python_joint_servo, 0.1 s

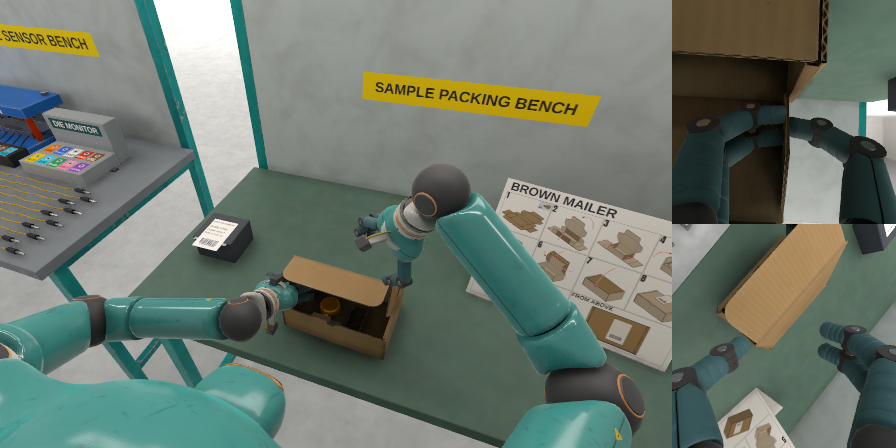R joints 69 44 -29 110 76 -99 17, 477 -78 269, 24 37 -90, 58 68 44, 66, tips 0 -42 142, 12 41 142, -12 41 142. L joints 44 38 -56 122 -9 -85 -16, 506 108 105, 87 0 -49, 0 100 -1, 0, tips 0 9 129, 12 -5 130, -12 -5 130. Torso joints 476. Base. Camera 22 -185 752, 70 29 -65, 37 -93 -1
right.servo_j([1.210, 0.761, -0.498, 1.928, 1.325, -1.722, 0.299])
right.gripper.move(0.066)
right.move_thumb(0.000, -0.042, 0.142)
right.move_index(0.012, 0.041, 0.142)
right.move_middle(-0.012, 0.041, 0.142)
left.servo_j([0.762, 0.668, -0.983, 2.134, -0.159, -1.483, -0.271])
left.gripper.move(0.000)
left.move_thumb(0.000, 0.009, 0.129)
left.move_index(0.012, -0.005, 0.130)
left.move_middle(-0.012, -0.005, 0.130)
torso.move(0.476)
base.move(0.000, 0.000, 0.000)

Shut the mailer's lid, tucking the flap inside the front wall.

right.servo_j([1.306, 0.710, -0.592, 1.834, 1.350, -1.726, 0.482])
right.move_thumb(0.000, -0.041, 0.141)
right.move_index(0.012, 0.040, 0.142)
right.move_middle(-0.012, 0.041, 0.143)
left.servo_j([0.764, 0.667, -0.982, 2.132, -0.156, -1.485, -0.272])
left.move_thumb(0.000, -0.004, 0.119)
left.move_index(0.012, 0.008, 0.120)
left.move_middle(-0.012, 0.005, 0.125)
